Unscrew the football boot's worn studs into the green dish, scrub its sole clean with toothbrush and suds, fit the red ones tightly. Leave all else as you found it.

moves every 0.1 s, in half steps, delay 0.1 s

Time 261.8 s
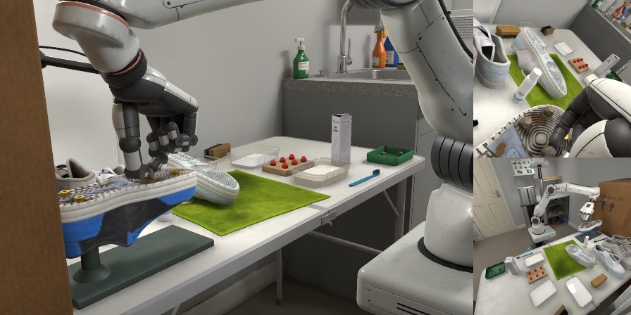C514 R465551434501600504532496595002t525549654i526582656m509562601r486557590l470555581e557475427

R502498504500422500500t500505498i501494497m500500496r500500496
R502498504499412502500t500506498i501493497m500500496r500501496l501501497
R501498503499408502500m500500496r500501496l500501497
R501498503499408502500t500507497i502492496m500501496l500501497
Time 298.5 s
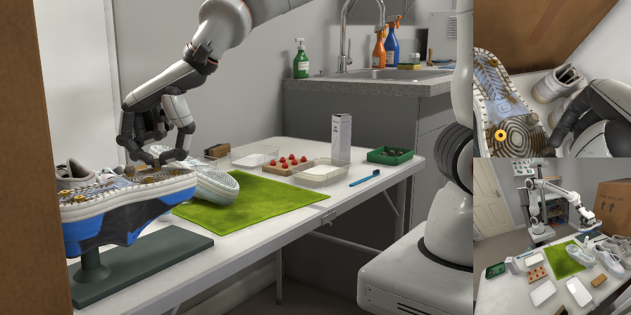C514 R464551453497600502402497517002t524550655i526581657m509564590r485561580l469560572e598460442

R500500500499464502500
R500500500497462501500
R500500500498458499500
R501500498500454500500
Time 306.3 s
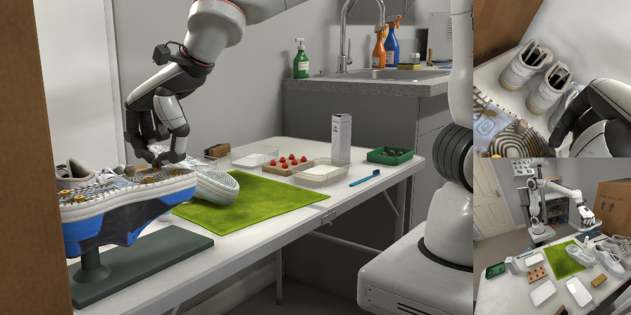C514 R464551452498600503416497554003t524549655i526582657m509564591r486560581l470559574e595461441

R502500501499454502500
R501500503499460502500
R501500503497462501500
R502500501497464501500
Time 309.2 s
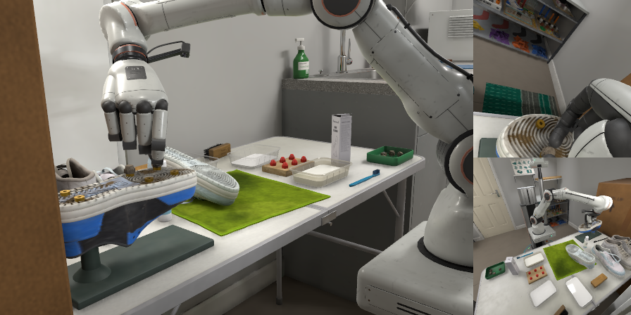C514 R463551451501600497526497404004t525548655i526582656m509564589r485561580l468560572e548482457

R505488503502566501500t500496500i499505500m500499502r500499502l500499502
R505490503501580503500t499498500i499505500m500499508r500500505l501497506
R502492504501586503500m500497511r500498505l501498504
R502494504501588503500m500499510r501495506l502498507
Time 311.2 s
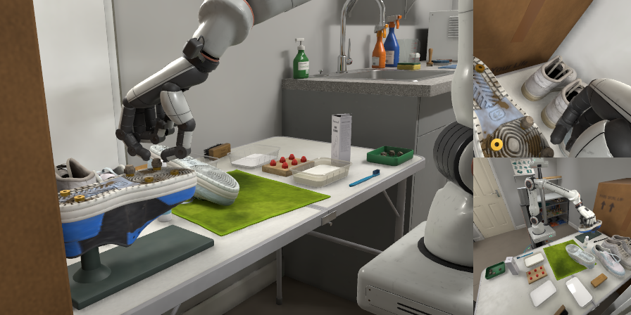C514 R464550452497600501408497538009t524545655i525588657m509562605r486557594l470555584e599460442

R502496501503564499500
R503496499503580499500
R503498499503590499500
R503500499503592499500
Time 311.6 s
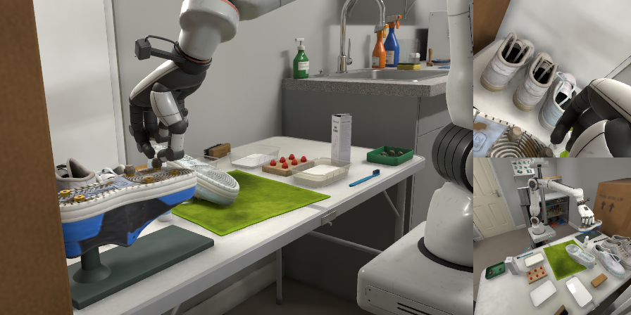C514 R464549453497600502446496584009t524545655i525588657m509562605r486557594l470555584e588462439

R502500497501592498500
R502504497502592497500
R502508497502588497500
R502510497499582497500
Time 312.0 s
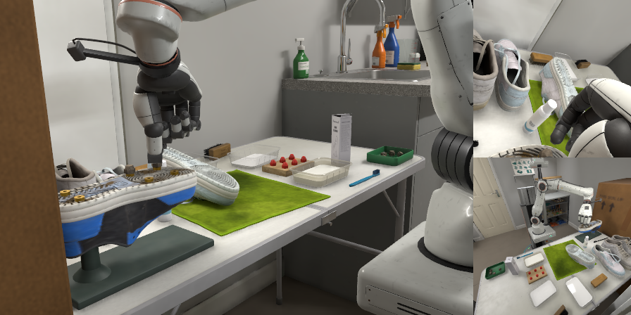C514 R465550452499600504512496599009t524545655i525588657m509562605r486557594l470555584e567469434

R502508497499564497500
R501506498499532497500
hold
hold
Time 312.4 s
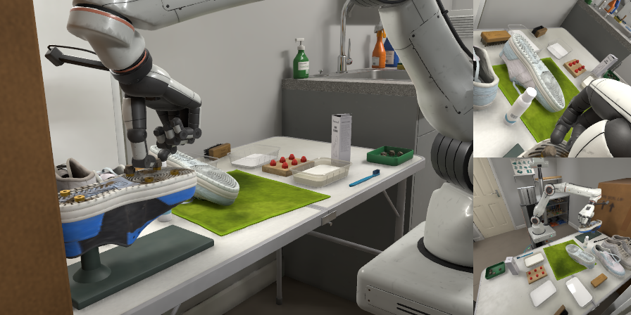C514 R465551452500600504540496591009t524545655i525588657m509562605r486557594l470555584e557474433

hold
Rt500505500i501495500
R502498501500502500500
Rt500504500i500495500
R502498501500500500500t500498500i500495500
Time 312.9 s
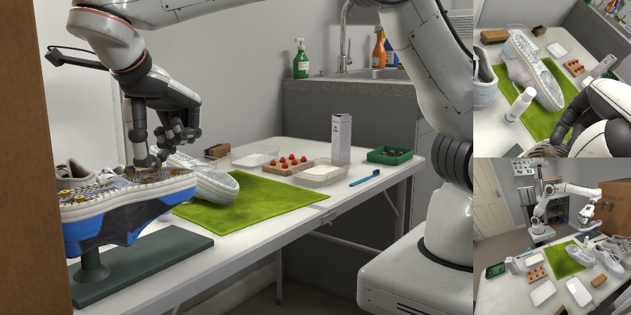C514 R465551452501600504541496591003t524549655i526585657m509562605r486557594l470555584e557474433

Ri500495500
Rt500500499i500499499
Rt501504498i501497497m499500498r500500498l500500498
Ri501497498m500500496r500500496l500501497
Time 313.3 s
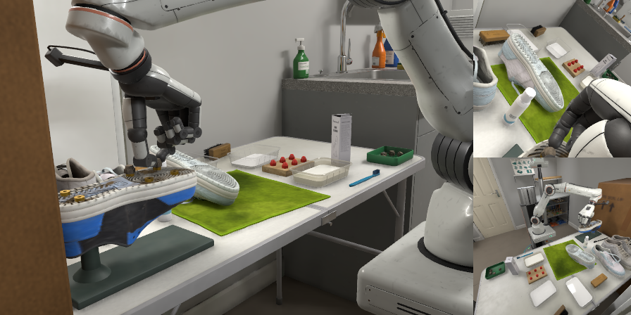C514 R465551452501600504541496591003t524548654i526582657m509562605r486557594l470555584e556474434

R503498499t501504499i501496498m500500495r500500496l500500497
Rt500505499i500495498m500500495r500500496l501501496
R502498501500486500500m500500496r500500496
R502498504500456500500t500506498i501494497m500500496r500500496l501501497
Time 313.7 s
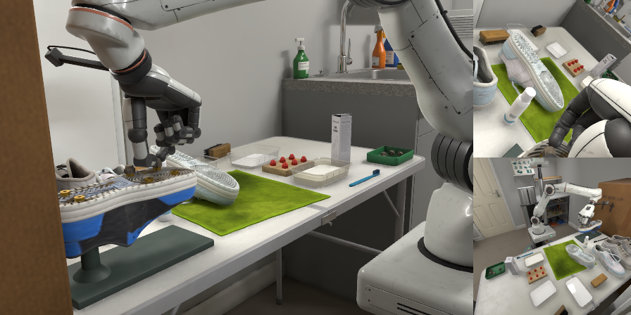C514 R465551452501600504540496591002t525549654i526582657m509562599r486557589l470556580e557474433

R502498504500430500500i501493497m500500496r500501496l500501497
R502498504500416500500t500507497i501492496m500500496r500501496l500501497
R502498504499410502500m500501496l500501497
R502498504499410502500t500508497i502491496r499502498
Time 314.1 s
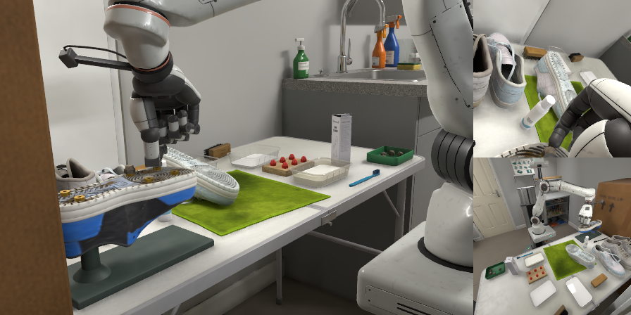C514 R465551452500600504495496600001t525549654i526581657m509562594r486557584l470558576e571467435

R502498504499410502500t500509497m500501498r499502498l500501498
R501500503499410502500t500509496m500500498r499502498
R501500503499412502500
R502500501499426502500m500500499r500502498l500500499
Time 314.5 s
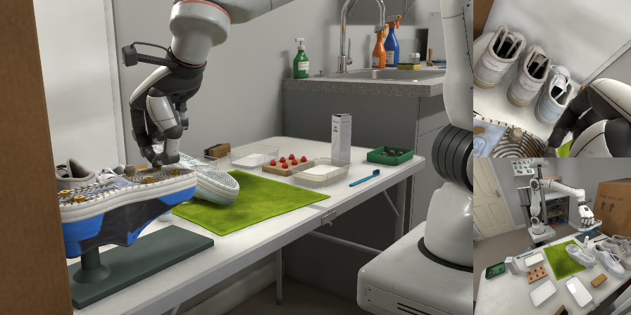C514 R464551453499600503427497569002t525549655i526581657m509563590r486560581l469559573e593461441

R502500501498438503500
R502500501498448503500
R502500501499456502500
R502500501499460502500
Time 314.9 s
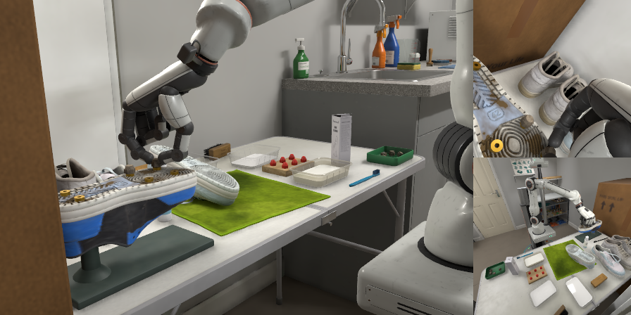C514 R464551453497600502406497534002t525550655i526581657m509564590r486561580l469559572e598460442

R502500501499462502500
R502500501497464501500
R502500501497464501500
R503500499497462501500
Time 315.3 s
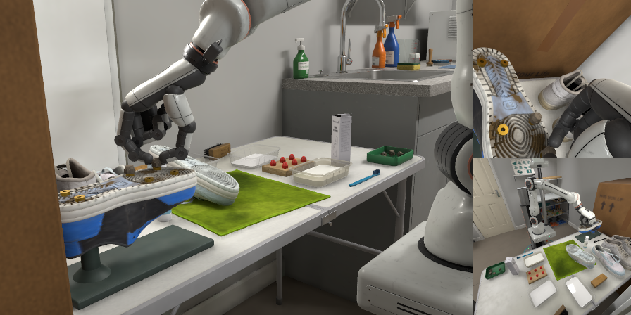C514 R463551453497600501400497502002t525550655i526581657m509564590r486561580l469559572e597460443

R503500499500460500500
R501500498498454499500
R501500498498450499500
R501500498497446501500
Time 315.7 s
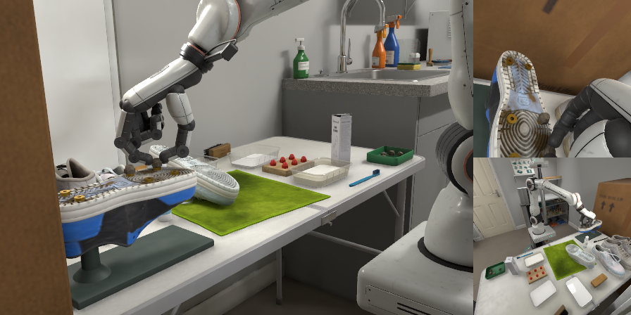C514 R463551453497600501404497474002t525550655i526581657m509564590r486561580l469559572e593461444

R501500498497440501500
R501500498498432499500
R501500498498424499500
R501500498498418496500
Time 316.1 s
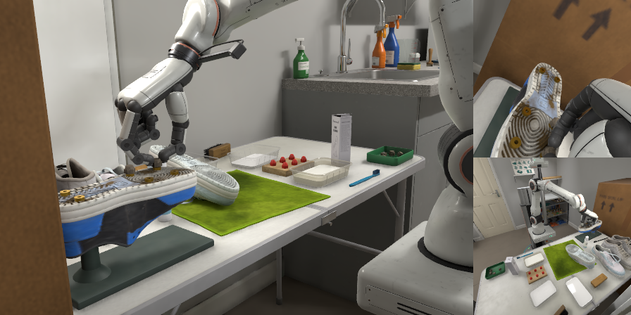C514 R463551452496600500425497434002t525550655i526581657m509564590r486561580l469559572e582463448

R502500497498412496500
R502500497499412497500
R502500497499412497500
R504500498499424497500
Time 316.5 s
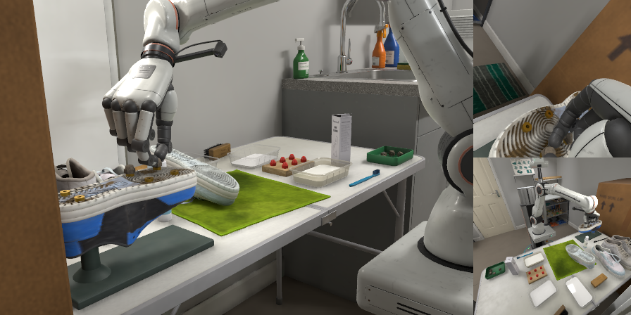C514 R463551452498600498481497402002t525549655i526581657m509564590r486561580l469559572e563472455

R504500498500438496500
R503500499500460496500
hold
hold
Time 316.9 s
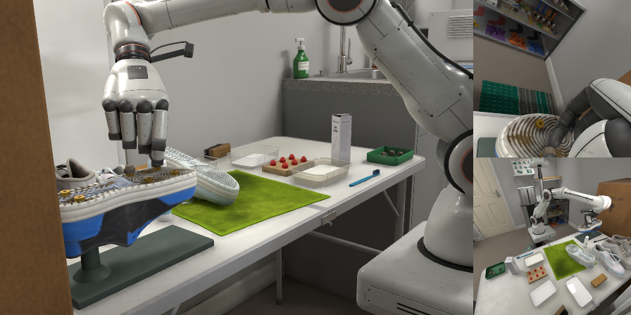C514 R463551451499600497527497404002t525549655i526581657m509564590r486561580l469559572e549481456

hold
hold
Rt500507497i501492496
R503496499500504500500t500503499i500497499
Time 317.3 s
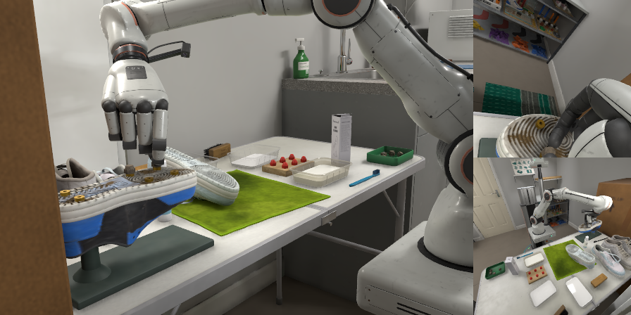C514 R463551451501600497527497404002t525549654i526581657m509564590r486561580l469559572e548482457

R502492501500526500500t500499500i500501500
R502490501500550500500
R502488504502570501500t500498500i500502500
R502492504501582503500t500497500i500503500
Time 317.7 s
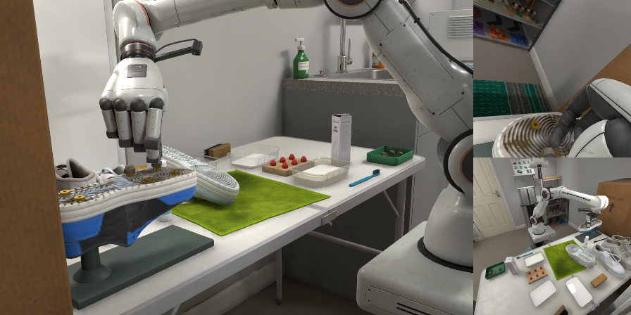C514 R463550451501600498495498400004t525548655i526582657m509564590r486561580l469559572e557475456

R505494503501588503500t500496500i499506500m500499505r500498503l501498503
R505496503501590503500t500498500m500498509r500496505l500499505
R503494502501586505500i499503499m500498510r500497509l501496506
R505496503501580505500m500500508r500500506l501498507
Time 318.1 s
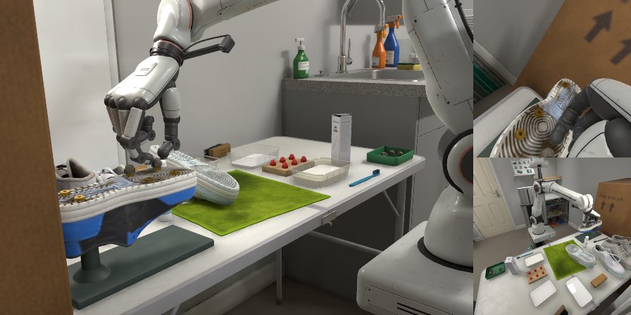C514 R463550452500600498441498419009t525545655i525588657m509562597r486558584l469557576e572467452

R506496501501574505500m500500503r500500504l501499506
R506496501502568504500m500500503r500500503
R503496502502560504500m499500503r500500503l501500502
R504496500502554504500r500500503l501500502
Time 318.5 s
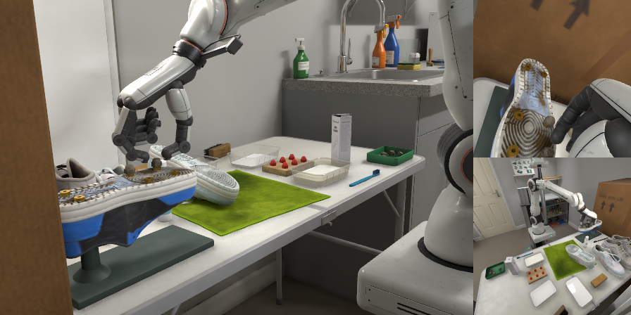C514 R463550452498600498408498461008t525545655i525589656m509561603r486558591l469555583e588462446

R504496500503548502500m500501502r500500503
R503496499503544502500
R502496501503540502500i500499500
R503496499502538501500
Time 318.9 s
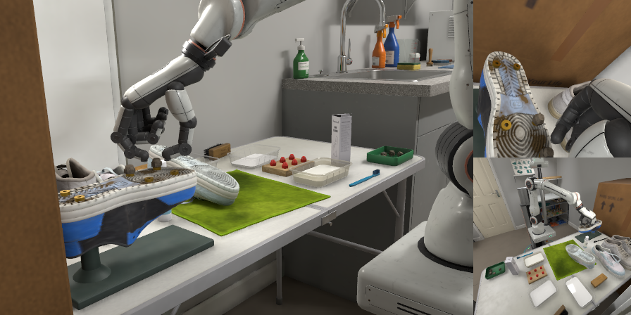C514 R463550453497600500400497500009t525545655i525589656m509562605r486558594l470555585e597460442

R503496499502536501500
R503498499502538501500
R503498499502540501500
R504498500503542499500
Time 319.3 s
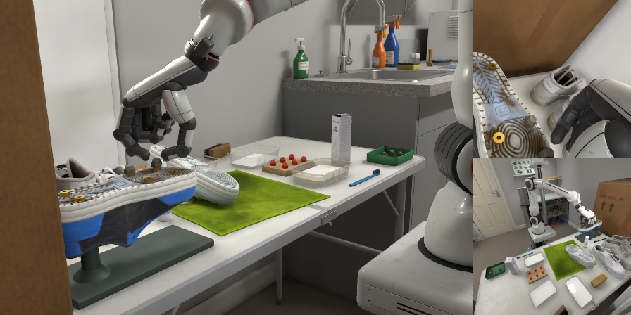C514 R464550452496600500404496528009t525545655i525588657m509562605r486558594l470555585e599460442

R503498502503548499500
R502498501503556499500
R503498499503570499500
R503498499503584499500
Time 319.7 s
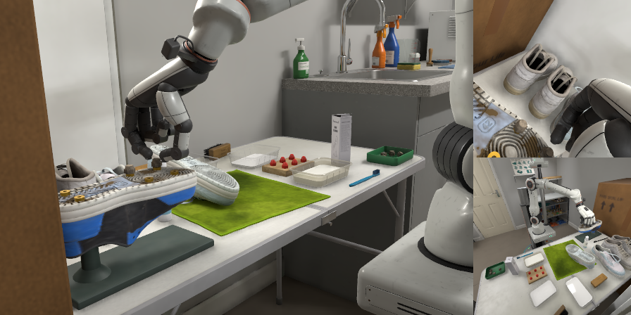C514 R464549453497600502425497566009t525545655i525588657m509562605r486558594l470555585e595461441

R501498498503590499500
R501498498503590499500
R502500497502590497500
R502504497502592497500
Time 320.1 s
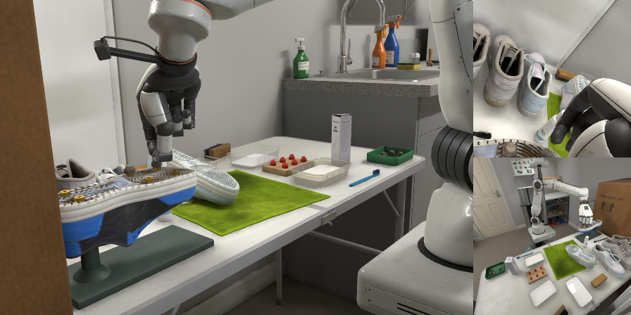C514 R465549452497600503475496597009t525545655i525588657m509562605r486558594l470555585e582463438

R502508497502588497500
R502510497499580497500
R501508498499554497500
R503504499499522497500
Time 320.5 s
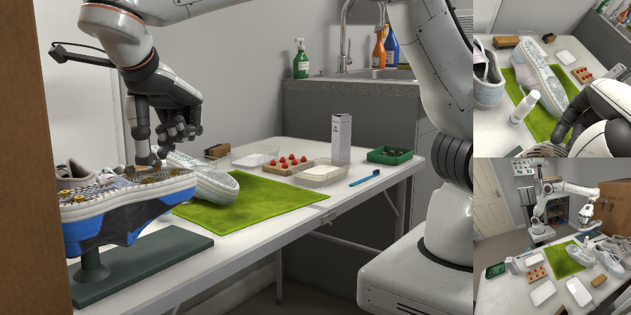C514 R465551452500600504536496593009t525545655i525588657m509562605r486558594l470555585e560472434

R503500499
hold
Rt500501500i500499500
Rt500505500i501495500
hold
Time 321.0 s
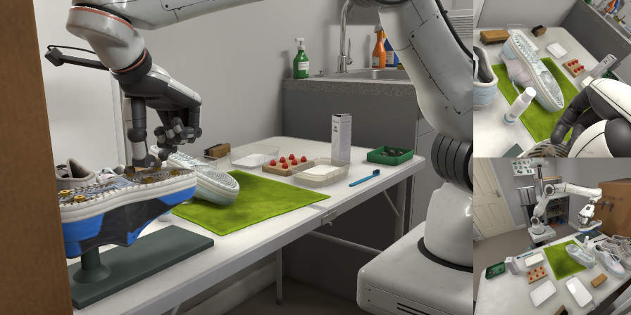C514 R465551452501600504540496592009t525545655i525588657m509562605r486558594l470555585e557474433

Ri501495500
Rt500498500i500495500
Ri500495500
Rt500500499i500499499
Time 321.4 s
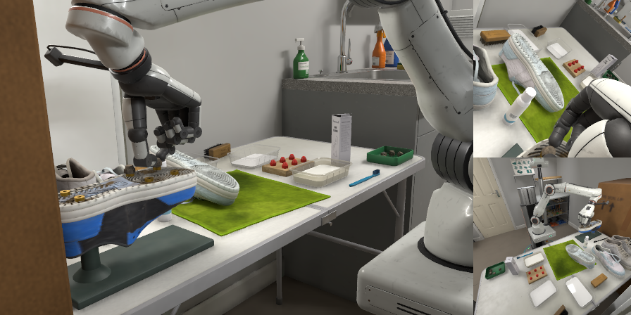C514 R465551452501600504540496592002t525549655i526582657m509562605r486558594l470555585e557474433

Rt500504499i500497498m500500498r500500498l500500498
Rt500504499m500500496r500500496l500500496
Rt500504499m500500495r500500496
Rt500505498i501496498m500500495r500500496l501501496
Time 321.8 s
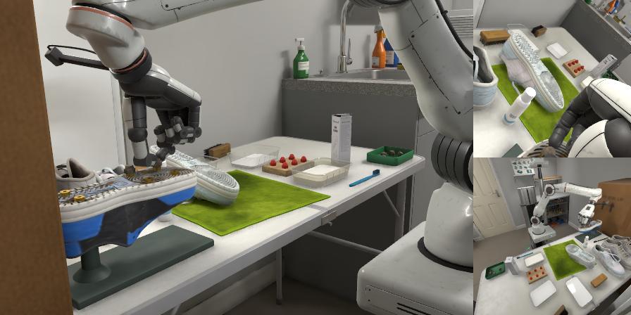C514 R465551452501600504540496592002t525548654i526581657m509562602r486557591l470555582e557474433

R503500502500478500500i501495498m500500496r500500496l501501497
R502500504500448500500t501506498i501494498m500500496r500500496l501501497
R502498504500426500500t502507498m500500496r500501496l500501497
R502498504500414500500i501494497m500501496
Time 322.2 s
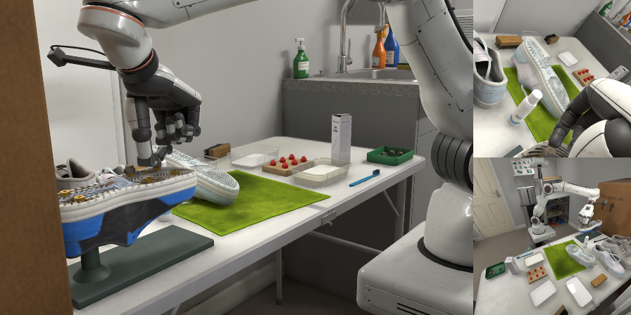C514 R465551452501600504515496599002t524548655i526581657m509562596r486557586l470557578e567469434

R502500504499408502500t502508497i501493497m500501497r499501497l500501498
R502500504499408502500t502509496i501493496m500501497r499501498l500501498
R501500503499408502500t502510496r499501497l500501498
R502500501499412502500
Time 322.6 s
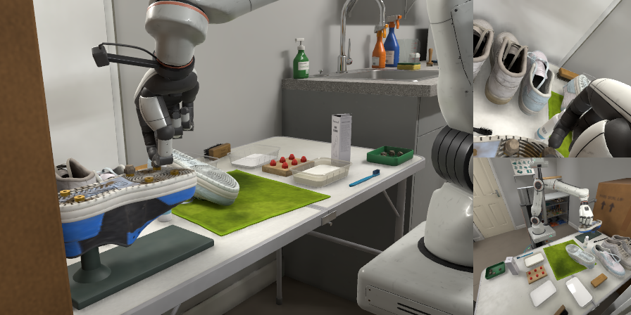C514 R464551452500600504457497590002t524548655i526580656m509563592r486559583l469558575e583463438

R502500501498418503500i502492497m500500498r500502498l500501498
R502500501498428503500
R502500501498440503500
R502502501499450502500
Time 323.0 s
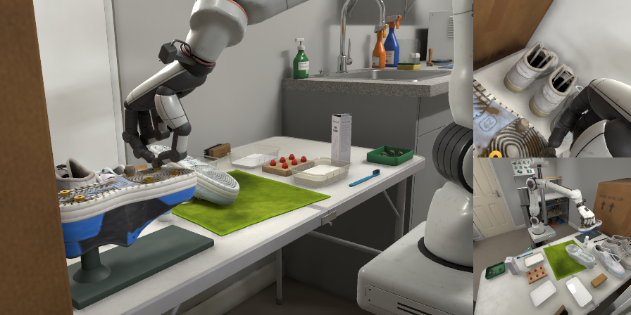C514 R464551453498600502413497549002t523549655i526581657m509564590r486560580l469559573e596460441

R502502501499458502500
R502502501499460502500
R502502501499462502500
R503502499499464502500
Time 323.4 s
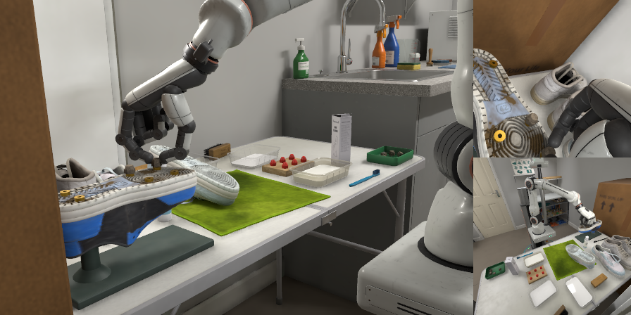C514 R464551453497600502401497517002t523549655i527581657m509564590r486561580l469559573e598460442

R503502499498464499500
R502502501498462499500
R503502499497458501500
R503502499497454501500t503509495m500501499r500501499
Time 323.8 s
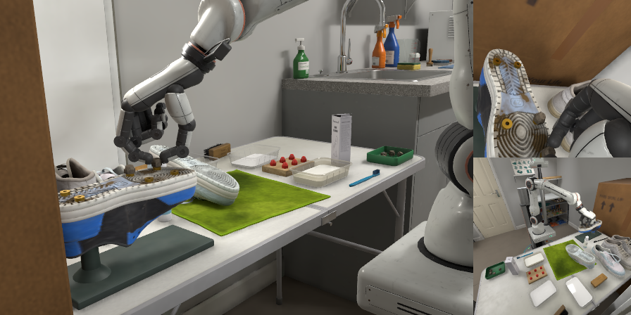C514 R463551453497600501401497485002t523549655i527581657m509564590r486561580l469559573e595461443

R501502498498448499500
R501500498498442499500
R501500498498436499500
R501500498498428499500
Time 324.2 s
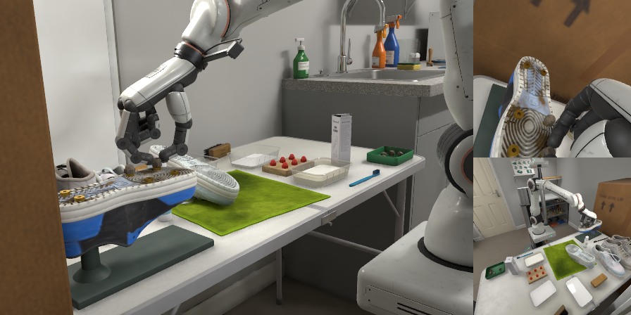C514 R463551453497600500412497452002t523549655i527581657m509565589r486561580l469559573e588462446

R502500497498422499500
R502500497497414498500
R502500497497412498500t504510495i500493496
R504500498499412497500
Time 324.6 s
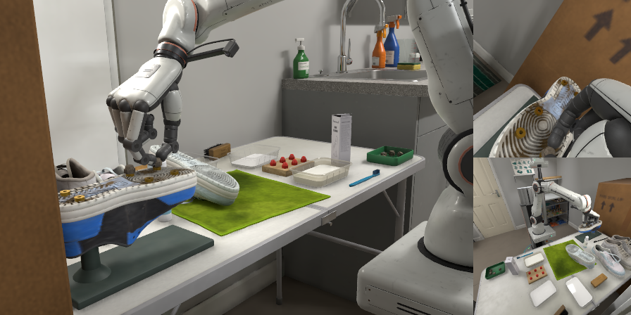C514 R463551452497600499454498411002t523549655i527580657m509565589r486561580l469559573e571467452

R504500498499414497500
R504500498498426496500
R504500498499444495500
R503500499500470496500
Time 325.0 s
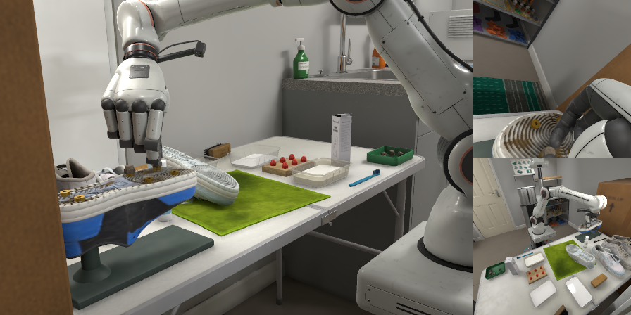C514 R463551451499600497514497401003t524549655i526581657m509565589r486561580l469559573e553478456

R503500499
hold
hold
R504498500500500500500t502507497i501495498
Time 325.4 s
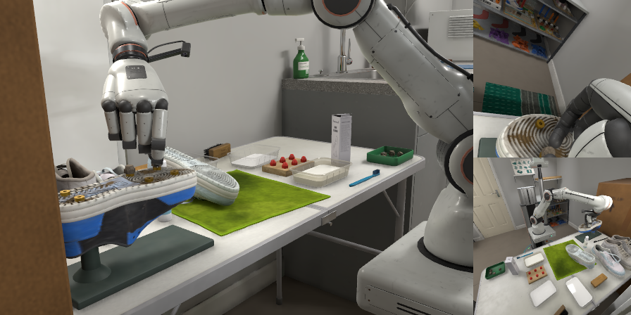C514 R463551451501600497527497404003t525549655i526581657m509565589r486561580l469559573e548482457

R504498500500504500500t500502499i500499499
R503494502500526500500t500499500i500501500
R503490502500550500500t500498500i500502500
R503488502502570501500t500497500i499503500
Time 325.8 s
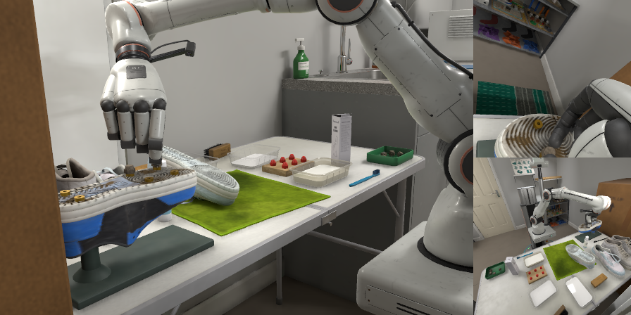C514 R463551451501600497509497400004t524548655i526582657m509565589r486561580l469559573e553478457

R503490502501584503500t500495500i499506500m500499503r500499502l500499502
R502494504500588504500t500498500m500498509r500497505l501497504
R502496504500590504500m500497511r500495506l501497508
R503496502502586504500t500501500m499499510r500498508l501499505
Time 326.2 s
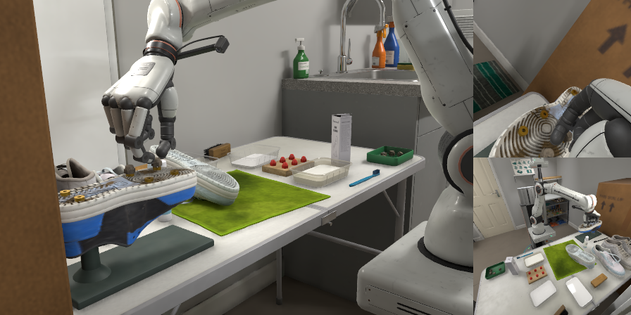C514 R463550452500600497448498415009t524544655i525588657m509562597r486558585l469556577e572467452

R505494503502582504500m499500507l501500503
R505494503501576505500m500500503r500501505l501500502
R506496501501568505500m500500503r500500503l500500502
R506496501502560504500r500500503l500500502
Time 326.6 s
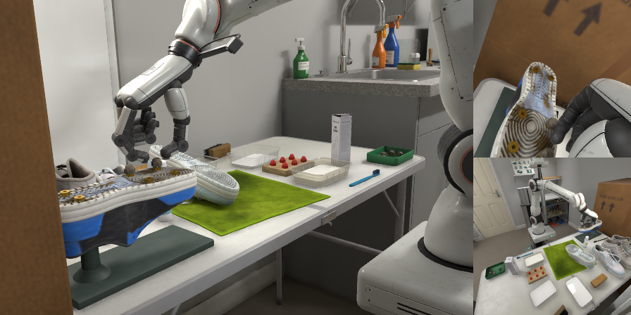C514 R463550452498600498413498451008t524545655i525588657m509561603r486557591l470556581e585462447

R504496500502554504500l500500502
R503496499502548504500l501500502
R502496501502546501500
R502496501502542501500l501499501
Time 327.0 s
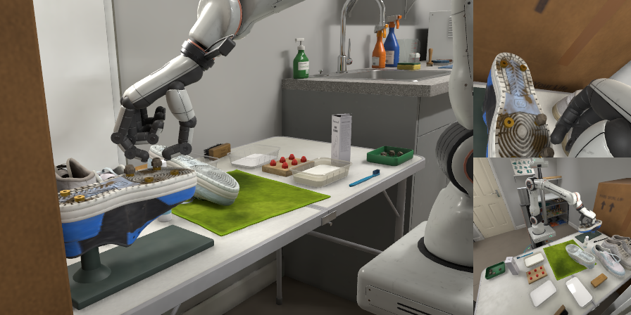C514 R464550453497600500401497488008t524545655i525588657m509561605r486557593l470556584e595461443

R503496499502538501500
R504496500502538501500
R502496501503538502500
R503498499503540502500
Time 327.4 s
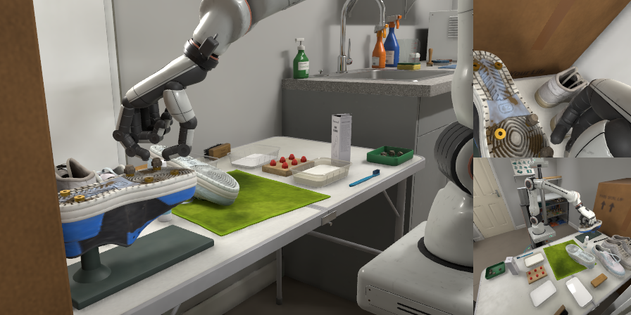C514 R464549453497600500402497518008t524545655i525588657m509561605r486557593l470555584e599460442

R503498499502544501500
R503498499500550500500
R503498499502556501500
R503496499503568499500
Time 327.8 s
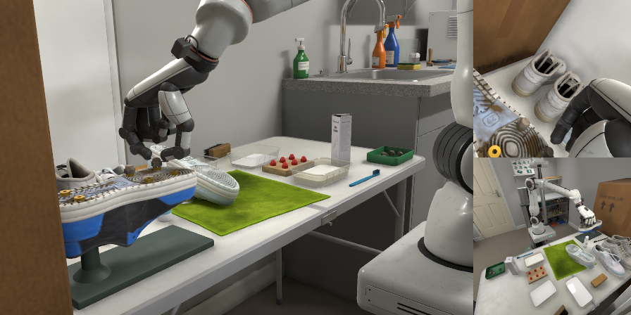C514 R464550453497600501414497551008t524545655i525588657m509561605r486557593l470555584e598460441

R503496499503580499500
R501500498503586499500
R501504498503590499500
R502506497501590498500
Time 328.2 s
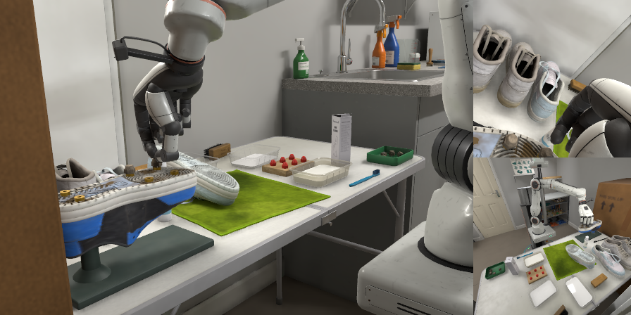C514 R465549452498600503457496590008t524545655i525588657m509561605r486557593l470555584e587462439

R502508497501584498500
R502508497501558498500
R501504498499528497500
hold
